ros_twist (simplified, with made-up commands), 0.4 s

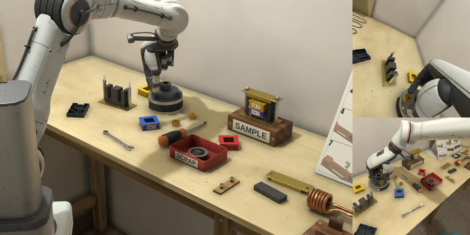R 640 -337 90, 1 -1 -100, 98 21 1, 14, tips 21 42 177, 22 89 179, 9 64 89, -14 61 80, -31 59 73. Base. Camera -1066 -262 799, 90 -8 -43, -8 -100 1

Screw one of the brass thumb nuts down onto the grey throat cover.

twist: {linear: {x: 0.001, y: -0.001, z: -0.002}, angular: {x: -0.03, y: 0.00, z: 1.46}}
gripper: {position: 0.018}
thumb: {thumb_x: 0.000, thumb_y: -0.003, thumb_z: 0.000}
index: {index_x: -0.002, index_y: 0.012, index_z: -0.003}
middle: {middle_x: -0.002, middle_y: -0.004, middle_z: 0.034}
ring: {ring_x: 0.001, ring_y: -0.009, ring_z: 0.020}
little: {little_x: 0.001, little_y: -0.008, little_z: 0.023}
cmd_vel: {linear: {x: 0.000, y: 0.000}, angular: {z: 0.000}}
